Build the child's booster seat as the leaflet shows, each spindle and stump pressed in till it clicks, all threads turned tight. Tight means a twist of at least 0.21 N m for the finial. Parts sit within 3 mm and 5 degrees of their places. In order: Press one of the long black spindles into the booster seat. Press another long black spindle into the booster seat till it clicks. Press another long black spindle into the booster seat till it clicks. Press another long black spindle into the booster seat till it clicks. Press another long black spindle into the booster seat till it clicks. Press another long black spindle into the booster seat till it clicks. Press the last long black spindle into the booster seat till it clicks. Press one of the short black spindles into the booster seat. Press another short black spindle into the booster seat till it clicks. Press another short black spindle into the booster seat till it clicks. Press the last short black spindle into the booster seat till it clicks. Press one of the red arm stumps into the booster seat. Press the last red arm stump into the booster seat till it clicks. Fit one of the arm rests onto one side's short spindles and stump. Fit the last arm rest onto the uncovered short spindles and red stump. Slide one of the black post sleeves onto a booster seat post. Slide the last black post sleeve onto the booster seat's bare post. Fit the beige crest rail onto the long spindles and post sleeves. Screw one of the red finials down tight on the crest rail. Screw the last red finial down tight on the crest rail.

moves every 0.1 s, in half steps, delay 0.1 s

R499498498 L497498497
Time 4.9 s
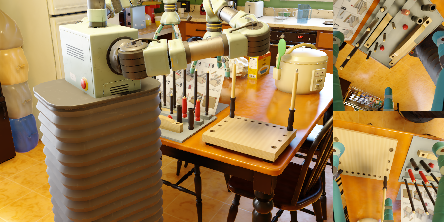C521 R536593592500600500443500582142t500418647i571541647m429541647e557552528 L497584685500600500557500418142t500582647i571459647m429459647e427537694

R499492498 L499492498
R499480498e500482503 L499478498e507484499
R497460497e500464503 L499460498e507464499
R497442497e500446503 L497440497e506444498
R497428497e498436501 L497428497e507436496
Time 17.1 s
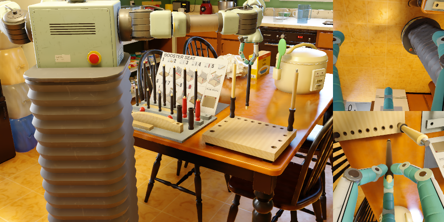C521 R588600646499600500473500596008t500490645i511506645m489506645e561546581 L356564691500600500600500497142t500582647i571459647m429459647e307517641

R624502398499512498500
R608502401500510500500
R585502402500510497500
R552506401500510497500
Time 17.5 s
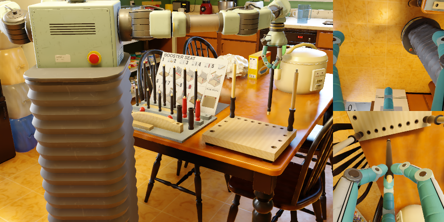C521 R609601630499600500480500598008t500490645i511507645m489507645e561546578 L356564691500600500600500497142t500582647i571459647m429459647e307517641

R525514403500510497500
R507526421
R499534449500504500500
R498528476500502500500
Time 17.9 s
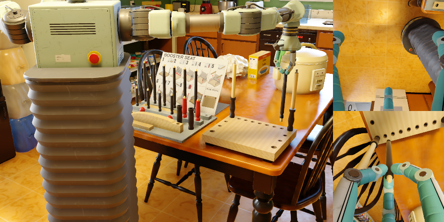C521 R616604615500600500485500599008t500490645i511507645m489507645e562545569 L356564691500600500600500497142t500582647i571459647m429459647e307517641

hold
hold
hold
hold
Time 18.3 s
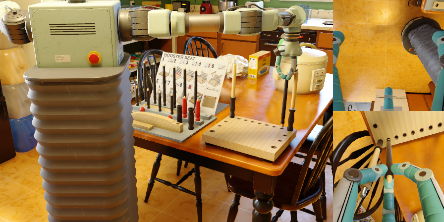C521 R616608612500600500486500599008t500490645i511507645m489507645e562545567 L356564691500600500600500497142t500582647i571459647m429459647e307517641

hold
hold
hold
R495498497
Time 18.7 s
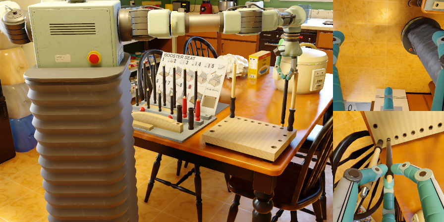C521 R616607612500600500486500599008t500490645i511507645m489507645e562545567 L355564691500600500600500497142t500582647i571459647m429459647e307517641

R495500497
R495502494
R496502495
R496502495
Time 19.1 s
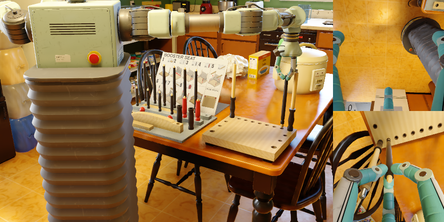C521 R616608612500600500486500599008t500490645i511507645m489507645e562544566 L356564691500600500600500497142t500582647i571459647m429459647e307517641

R497504497
R497506497
R499508498
R499510498
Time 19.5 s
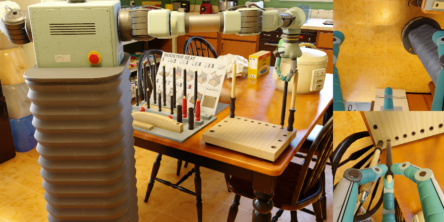C521 R616609611500600500486500599008t500490645i511507645m489507645e562545566 L355564691500600500600500497142t500582647i571459647m429459647e307517641

R499512498
R500512497
R500510497
R499510498
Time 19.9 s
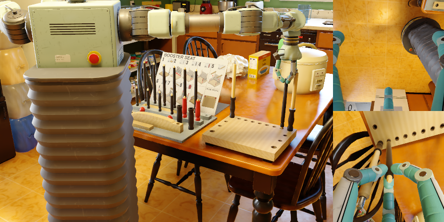C521 R616612612500600500486500599008t500490645i511507645m489507645e562545567 L355564691500600500600500497142t500582647i571459647m429459647e307517641

R497510497
R496512498
R497512497
R497514497
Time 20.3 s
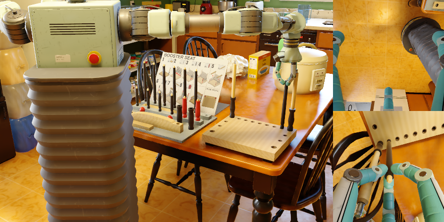C521 R616613611500600500486500599008t500490645i511507645m489507645e562545567 L355564691500600500600500497142t500582647i571459647m429459647e307517641

R499516498
hold
Rt500518489i475486482m525487482
Rt500519488i475485481m525485481
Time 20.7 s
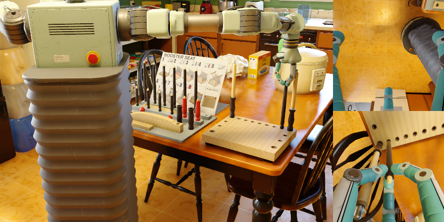C521 R616614611500600501486499599007t500490645i510507645m489507645e562545567 L355564691500600500600500497142t500582647i571459647m429459647e307517641

hold
Rm526485481
Rt500514492i481489487m519489487
R499504498t500504498i494496497m506496497
R500496497t500499500i501500500m499500500
R500494497t500498500i502501500m498501500
R500488497t500497500i502502500m498502500
R497466497
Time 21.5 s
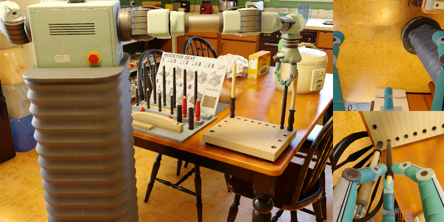C521 R616614611500600500486500599012t500488645i512508645m487507646e562545567 L355564691500600500600500497142t500582647i571459647m429459647e307517641

R493438501i501501500
R479408510500494500500
R461394525500486500500t500497500i502501500m498501500
R429400552500480500500t500495501i503501501m497501501
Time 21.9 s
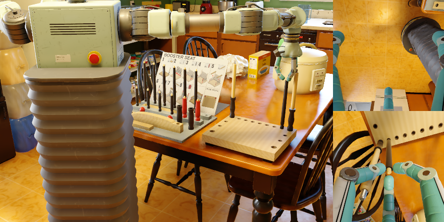C521 R616606612500600500485500599016t500486645i514509645m486509645e561544566 L355564691500600500600500497142t500582647i571459647m429459647e307517641

R397420576500476500500t500495501i503501501m497501501
R374446596500474500500t500496501m497501501
R364468602500472500500
R359484606500472500500i501501500
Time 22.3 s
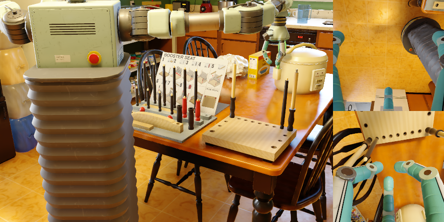C521 R599592625500600500471500596024t500480646i517510646m483510646e561542566 L355564691500600500600500497142t500582647i571459647m429459647e307517641

R358492604500472500500
R359498606501472502500
R360500604500472503500i501500500
R359502606500472503500
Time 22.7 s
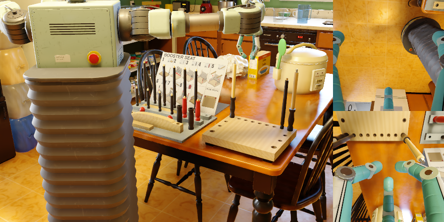C521 R579591641501600500458501591025t500479646i518511646m482510646e562544573 L355564691500600500600500497142t500582647i571459647m429459647e307517641

R359502606500472500500e485520609 Le503502503
R359504606500472500500
R360508604500472500500
R361520602501472502500
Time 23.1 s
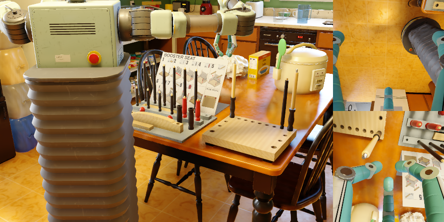C521 R557592658501600500444501583026t500479646i518511646m482510646e560548589 L356564691500600500600500497142t500582647i571459647m429459647e307517641

R367538599501472502500
R382562586501474502500
R405578570501476502500
R438582542500482500500
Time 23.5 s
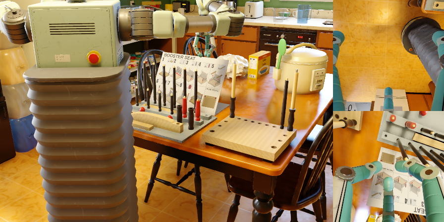C521 R533599677500600499430501572026t500479646i518511646m482510646e552554612 L355564691500600500600500497142t500582647i571459647m429459647e307517641

R467570520503488500500
R488544505
hold
hold
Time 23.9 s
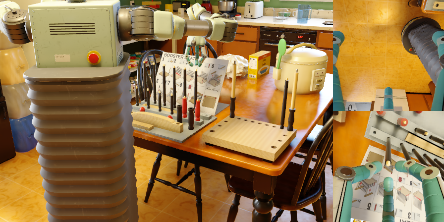C521 R527610681500600500426500567026t500479646i518511646m482510646e550559614 L355564691500600500600500497142t500582647i571459647m429459647e307517641

R499498498500500500500
hold
hold
R499500496
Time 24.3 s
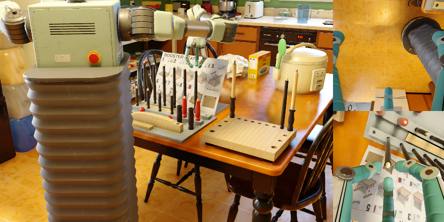C521 R527611681500600500426500567026t500479646i518511646m482510646e550559614 L355564691500600500600500497142t500582647i571459647m429459647e307517641

R499512496
R499530496
R499542498
R499546498t500503500i497498500m503498500
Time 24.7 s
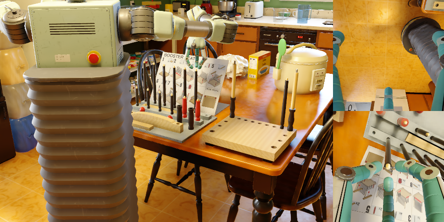C521 R527613681500600500426500567026t500479646i518511646m482510646e550560614 L355564691500600500600500497142t500582647i571459647m429459647e307517641

R499536498t500510500i491495500m504498500
R499522498t500504500m504498500
R499508498t500505500i496497500m504498500
Rt500503500i497498500m504498500
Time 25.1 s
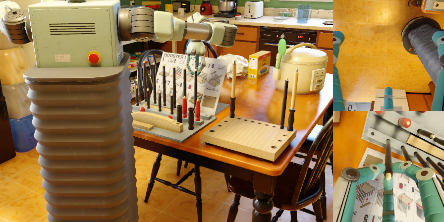C521 R527619681500600500426500567014t500486646i512507647m485509647e549563614 L355564691500600500600500497142t500582647i571459647m429459647e307517641

Rm505497500
R497494497t500508496i488493493m511493494
R497476497t500515490i478488484m520488485
R500452494t500516490m520488485
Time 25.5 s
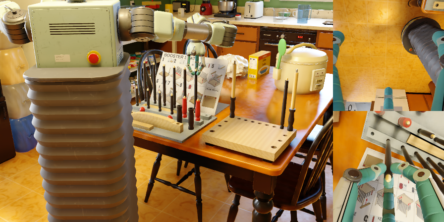C521 R527620681500600500426500567010t500487647i510506647m488507647e549564614 L355564691500600500600500497142t500582647i571459647m429459647e307517641

R513422478t500513492i482490488m517490488
R531406456t500515491i480489486m520488486
R555408422t500517490i478488484m522487484
R574424393t500518490i477487483m523487483
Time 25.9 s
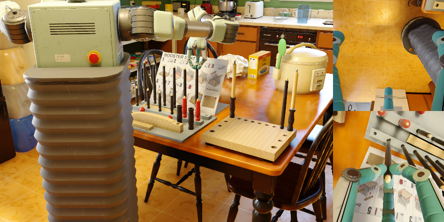C521 R529610679500600500426500567008t500488645i509505646m488507646e551559612 L355564692500600500600500497142t500582647i571459647m429459647e307517641

R587444374t500518489i476487482m524486482
R594458366m524486483
R598470365
R602476370
